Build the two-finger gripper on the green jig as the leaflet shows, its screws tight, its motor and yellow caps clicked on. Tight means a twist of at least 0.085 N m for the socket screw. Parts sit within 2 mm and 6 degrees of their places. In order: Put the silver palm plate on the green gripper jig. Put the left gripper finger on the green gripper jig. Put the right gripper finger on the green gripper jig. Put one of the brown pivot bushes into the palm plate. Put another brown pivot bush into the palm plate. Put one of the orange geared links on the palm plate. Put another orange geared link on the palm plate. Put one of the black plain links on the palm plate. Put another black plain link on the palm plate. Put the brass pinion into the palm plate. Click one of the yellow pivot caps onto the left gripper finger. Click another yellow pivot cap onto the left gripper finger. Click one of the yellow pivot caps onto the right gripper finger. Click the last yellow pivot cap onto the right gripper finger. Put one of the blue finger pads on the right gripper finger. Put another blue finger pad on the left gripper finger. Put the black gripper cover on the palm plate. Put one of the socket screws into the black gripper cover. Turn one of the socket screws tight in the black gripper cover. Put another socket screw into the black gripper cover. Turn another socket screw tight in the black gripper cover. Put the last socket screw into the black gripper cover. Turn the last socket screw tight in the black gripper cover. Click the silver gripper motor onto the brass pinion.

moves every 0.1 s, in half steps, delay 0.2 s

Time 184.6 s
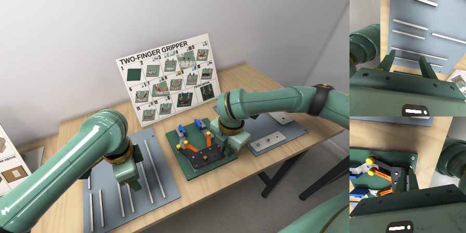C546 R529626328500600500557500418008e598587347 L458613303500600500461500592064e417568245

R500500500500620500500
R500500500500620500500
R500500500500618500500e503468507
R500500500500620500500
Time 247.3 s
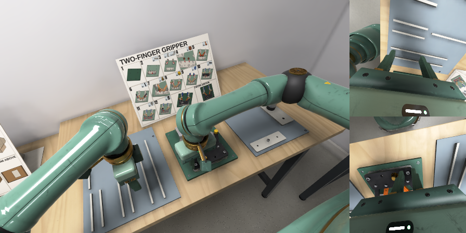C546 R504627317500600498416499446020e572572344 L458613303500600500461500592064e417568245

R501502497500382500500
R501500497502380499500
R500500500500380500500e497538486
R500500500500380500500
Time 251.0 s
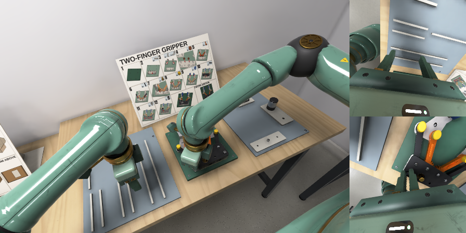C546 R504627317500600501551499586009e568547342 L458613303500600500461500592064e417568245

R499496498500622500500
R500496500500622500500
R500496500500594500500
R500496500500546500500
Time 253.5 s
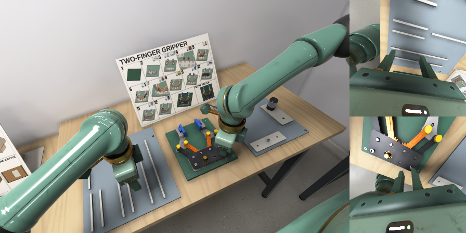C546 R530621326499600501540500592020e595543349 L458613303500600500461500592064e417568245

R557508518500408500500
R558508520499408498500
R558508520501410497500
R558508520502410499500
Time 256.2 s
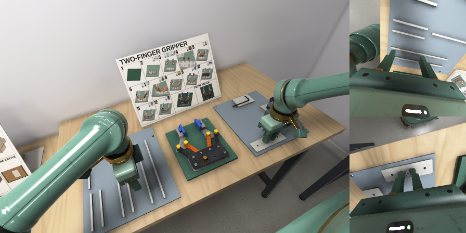C546 R572632342500600499408500461020e644568340 L458613303500600500461500592064e417568245

R500498500500500500480
hold
hold
hold
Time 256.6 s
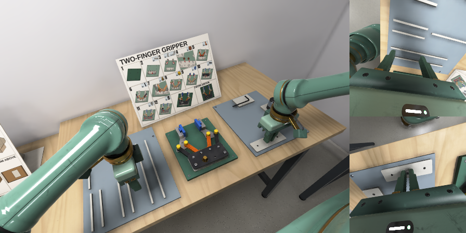C546 R572632342500600500408500461008e644568340 L458613303500600500461500592064e417568245

R502494499
R502482499
R499476498
R499478498
R499484498
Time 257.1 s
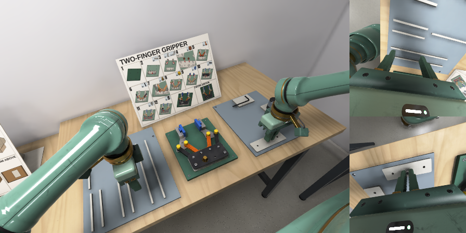C546 R572629342500600500408500461008e644567340 L458613303500600500461500592064e417568245

R500492500
hold
hold
R494490496500494500500
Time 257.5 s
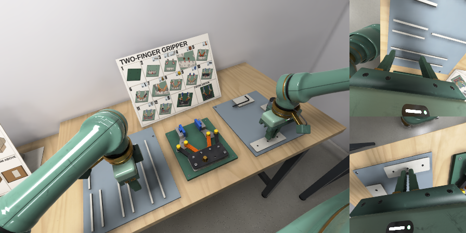C546 R572627342500600500408500461008e644565340 L458613303500600500461500592064e417568245

R484482493500482500500
R464482486500460500500
R442486480500440500500
R425488474500422500500
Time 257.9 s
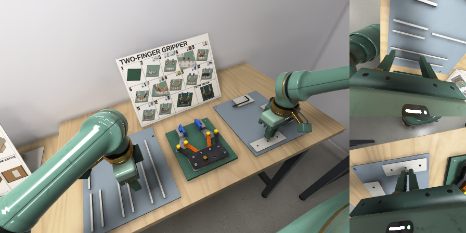C546 R570625341500600500412500452008e643565341 L458613303500600500461500592064e417568245

R419488470500414500500
R416488469500410500500
R414486470500408500500
R413486471501408502500
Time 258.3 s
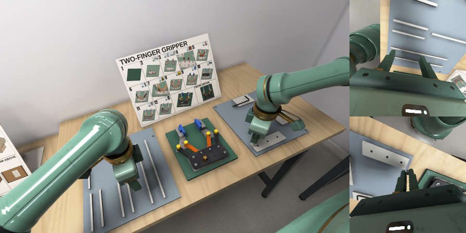C546 R554622336501600500454500411008e627565348 L458613303500600500461500592064e417568245

R414486468499408503500
R416486469499410503500
R419490470500412500500
R429502475500424500500
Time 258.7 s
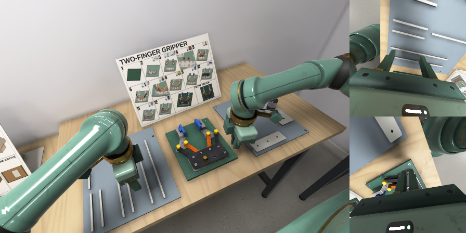C546 R535619329501600500521500402008e606568351 L458613303500600500461500592064e417568245

R444514479501440502500
R470522490501466502500
R490524497501486502500
R500516500
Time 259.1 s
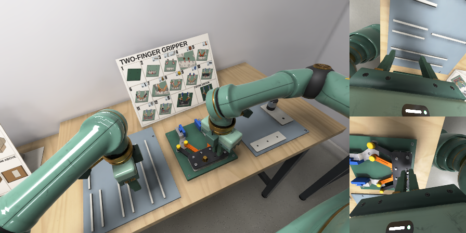C546 R521621324501600500566500425008e589573350 L458613303500600500461500592064e417568245

hold
hold
hold
hold
hold
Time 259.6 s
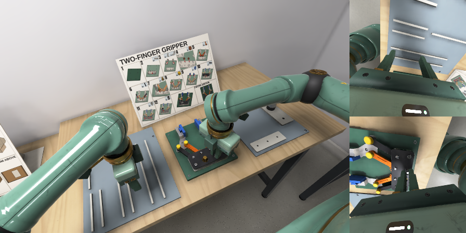C546 R521623324500600500568500427008e589577349 L458613303500600500461500592064e417568245

hold
R500506500
R500512500
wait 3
R500506500
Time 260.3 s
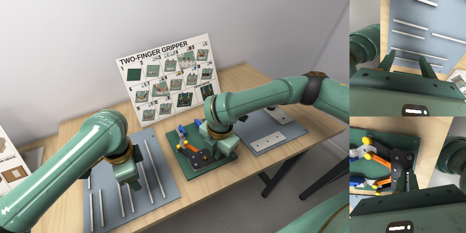C546 R520625324500600500568500427008e589578348 L458613303500600500461500592064e417568245

R500512500
hold
R502504499
hold
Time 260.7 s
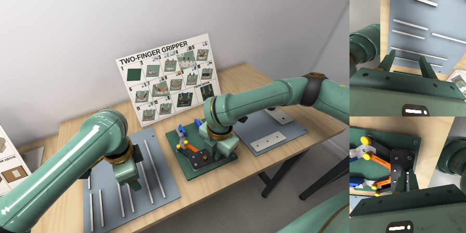C546 R520626324500600500568500427008e589579348 L458613303500600500461500592064e417568245

hold
R500504500500550500500
R500502500500598500500
R500502500500618500500
R500502500500620500500
R500500500500620500500
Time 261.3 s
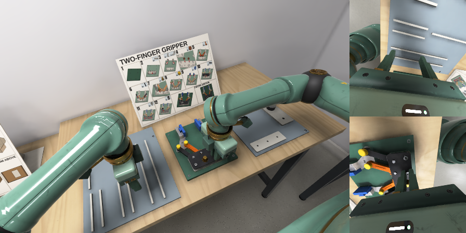C546 R520626324500600500539500408008e589575349 L458613303500600500461500592064e417568245

R500500500500620500500
R499500498500620500500
R499500498500618500500e501472502
R501500497501620502500
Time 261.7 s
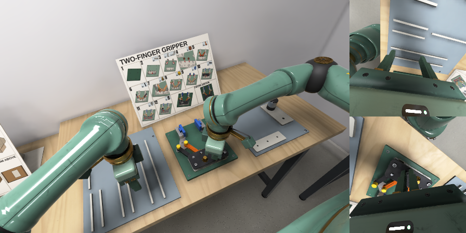C546 R521626324500600500453500412008e588567350 L458613303500600500461500592064e417568245

R501500497501618502500
R501500497498618501500
R501500497498618501500
R501500497498620501500
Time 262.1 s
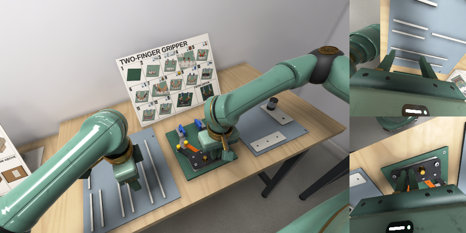C546 R521626324499600500402499480008e588560350 L458613303500600500461500592064e417568245

R501500497500620500500
R499500498500618500500
R499500498498618501500
R499500498498618501500
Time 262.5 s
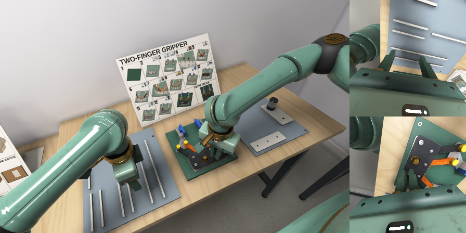C546 R521626324499600500423499563008e587552349 L458613303500600500461500592064e417568245

R499500498498618501500
R499498498498620501500
R499498498498618501500
R499498498498620501500
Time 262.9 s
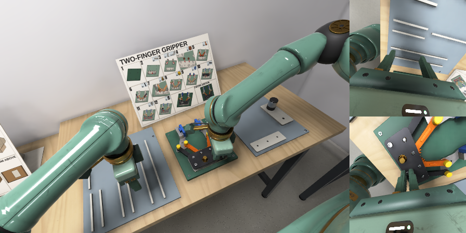C546 R521627324499600501499499600008e585544347 L458613303500600500461500592064e417568245

R499498498498618501500
R499498498498620501500
R498498496500620500500
R498498496500620500500
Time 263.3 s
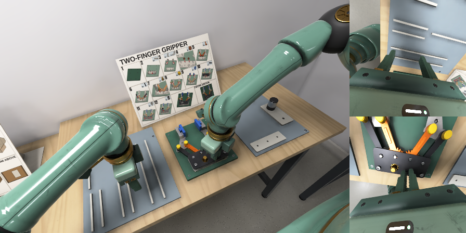C546 R521627324500600500577500564008e581535344 L458613303500600500461500592064e417568245

R498498496498610501515
R499498498498570501512
R499498498500526500500
hold
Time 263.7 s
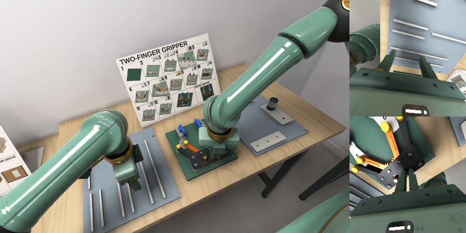C546 R521627324500600500599499483014e576527339 L458613303500600500461500592064e417568245

R502498499500490500500
R502496499500450500500
R502496499500406500500
R503498501502384499500
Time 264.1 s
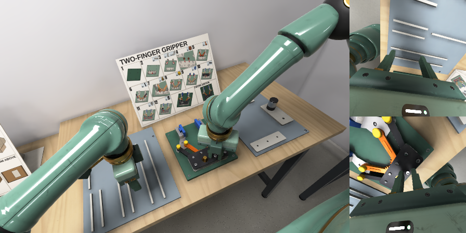C546 R521627324501600500597499474020e576526338 L458613303500600500461500592064e417568245

R500500500503382501500
R500500500500380500500
R502500499500380500500
R502500499500382500500
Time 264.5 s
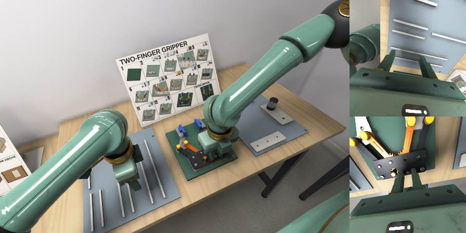C546 R521626324500600501587500549020e581534343 L458613303500600500461500592064e417568245

R502500499502382499500
R500500500502382499500
R500502500502380499500
R500502500500380500500
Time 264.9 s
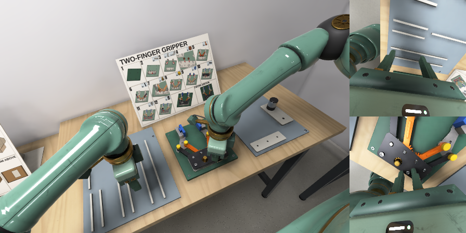C546 R521626324500600500518500598020e584543347 L458613303500600500461500592064e417568245

R502500499500380500500
R502500499500382500500
R499500498502382499500
R499500498502380499500
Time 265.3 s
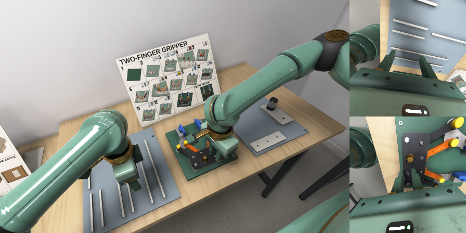C546 R521626324499600500435500576020e587552349 L458613303500600500461500592064e417568245

R500500500500382500500
R500500500500382500500
R500500500500380500500
R500500500500380500500
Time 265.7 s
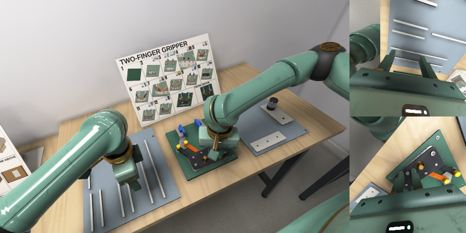C546 R521626324500600499400500498020e588559350 L458613303500600500461500592064e417568245

R502500499500382500500
R502500499501382502500
R501500497501380502500
R499502498500380500500
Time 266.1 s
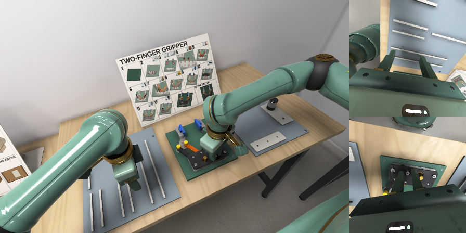C546 R520626324501600499438500422020e589567350 L458613303500600500461500592064e417568245

R499502498500382500500
R500500500500382500500
R502500499502388499500
R502500499502430499500
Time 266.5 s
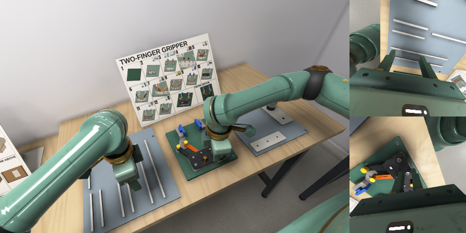C546 R520626324500600499521499402020e589575349 L458613303500600500461500592064e417568245

R500500500500474500500
hold
hold
hold
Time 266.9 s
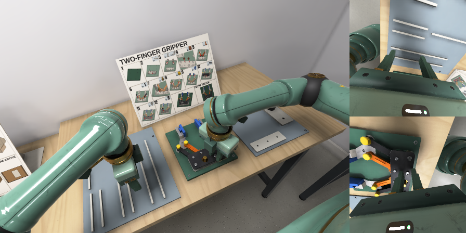C546 R520626324500600500568500427020e589579348 L458613303500600500461500592064e417568245

R501498497500500500480
hold
hold
hold
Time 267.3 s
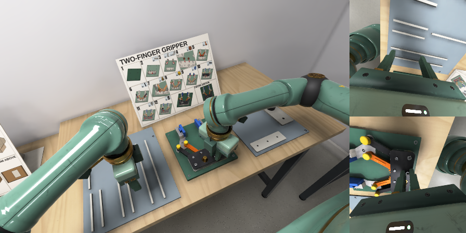C546 R520626324500600500568500427009e589579348 L458613303500600500461500592064e417568245

R500500500500528500500
R500498500500574500500
R500498500500606500500
R500498500500616500500
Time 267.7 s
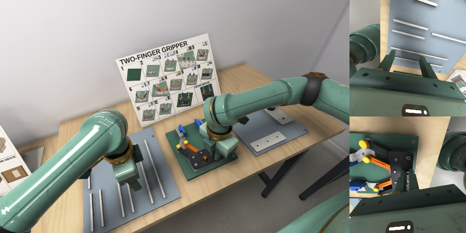C546 R520626324500600500556500417009e589578348 L458613303500600500461500592064e417568245

R500498500500618500500e500470504
R502498499500618500500
R502498499500618500500
R501498497500620500500
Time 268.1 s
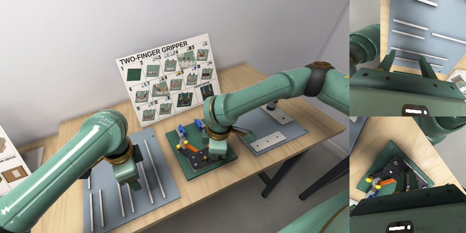C546 R520626324500600499474499403009e589571350 L458613303500600500461500592064e417568245

R501498497500618500500
R501498497500620500500
R501498497500618500500
R501498497500618500500
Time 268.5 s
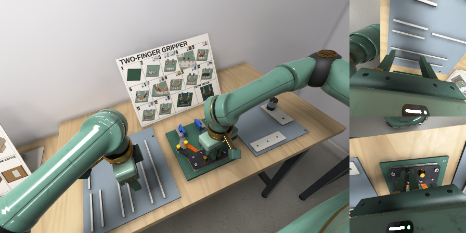C546 R521626324499600499409499459009e589563350 L458613303500600500461500592064e417568245

R501498497500618500500
R499498498500618500500
R499498498498618501500
R499498498498620501500
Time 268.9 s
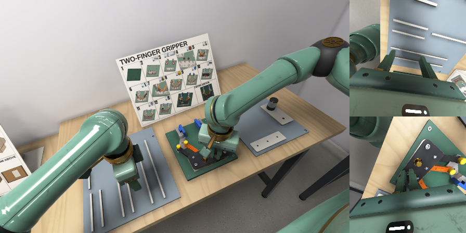C546 R521627324499600500410499544009e588555350 L458613303500600500461500592064e417568245

R501498497498620501500
R501498497498618501500
R499498498498616501500
R499498498499618498500
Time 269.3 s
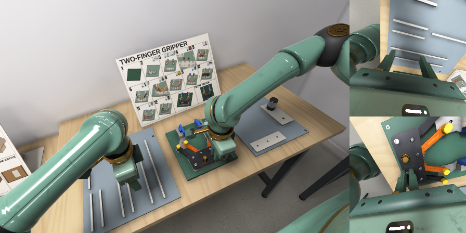C546 R521627324499600500478499597009e586547348 L458613303500600500461500592064e417568245

R499496498497620499500
R499496498498620501500
R499496498500618500500
R499496498500620500500
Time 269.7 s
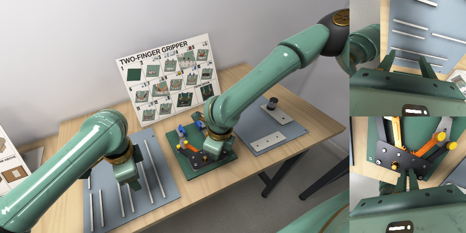C546 R521627324500600500561500580009e582539346 L458613303500600500461500592064e417568245

R498496496500620500500
R498496496500618500500
R499496498501592502514
R499496498501546502511
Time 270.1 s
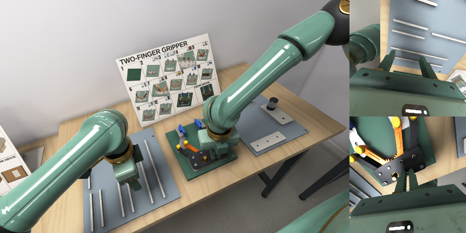C546 R521627324501600500600499503009e578530341 L458613303500600500461500592064e417568245

hold
hold
R502498499500472500500
R501498497500426500500
